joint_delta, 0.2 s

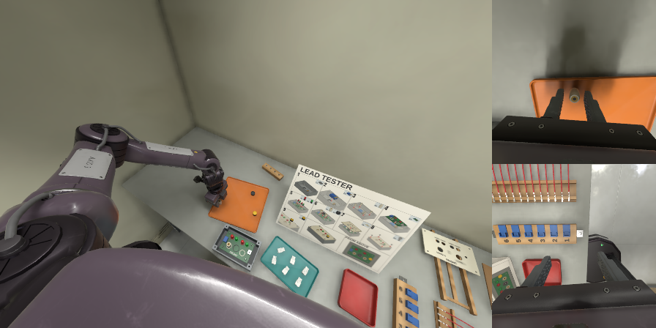R joints 66 130 -107 134 -52 -12 4, 134 -447 162, 0 0 -100, -99 12 0, 80. L joints 74 50 -115 91 -53 -11 34, 425 274 28, 0 0 -100, 99 -11 0, 35. Torso joints 830. Base. Head 20 50. Camera 125 26 756, 60 22 -77, 34 -94 0

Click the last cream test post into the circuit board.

L501500500499499501499475 B500500500
